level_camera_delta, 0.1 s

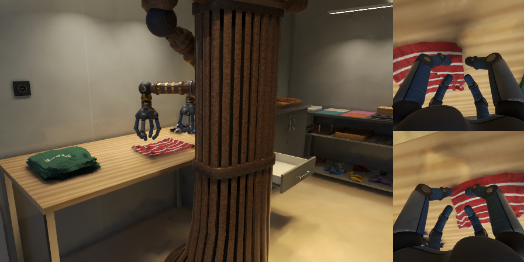R -39 395 1761, 0 100 0, -98 0 20, 52, tips 0 -36 179, 36 0 179, 0 36 179, -36 0 179. L -288 396 1595, 0 100 0, -20 0 -98, 51, tips 0 36 179, 36 0 179, 0 -35 179, -36 0 179. Base. Camera 1319, 0 22 98, 100 0 0

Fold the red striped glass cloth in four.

R503500500500500500501t500500500i500500500m500500500r500500500 L503499500500500500501t500500500i500500500m500500500r500500500 B499498501
